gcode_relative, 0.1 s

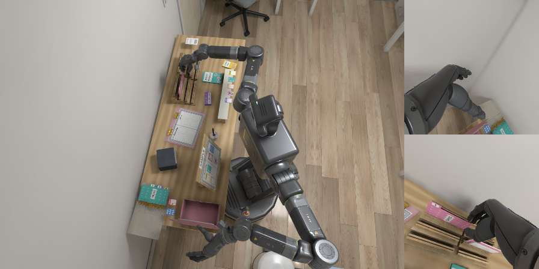R 192 -700 207, 9 -2 -100, 85 -53 9, 18, tips 15 31 125, 21 64 125, 5 63 125, -13 64 122, -28 66 110. L 462 323 466, 62 -53 -58, -64 -77 2, 96, tips 15 12 123, 21 -106 124, 4 -106 125, -13 -107 122, -28 -104 102. Base. Camera 385 420 1705, -8 -40 -91, -94 33 -6

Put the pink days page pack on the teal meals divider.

T1 G91 G1 X-11.2 Y-19.7 Z-4.5 A-1.6 B-0.3 C0.9 S17.2
T2 G91 G1 X0.0 Y0.4 Z-0.1
